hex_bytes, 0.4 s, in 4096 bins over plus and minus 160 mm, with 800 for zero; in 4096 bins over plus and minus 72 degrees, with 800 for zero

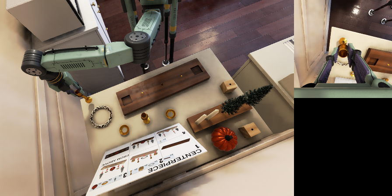R -429 596 283, 0 100 0, 83 0 55, 26. Base. Camera 754, -11 93 36, 99 12 0

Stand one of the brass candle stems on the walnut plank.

626B9C6C2800801663DEC800800800
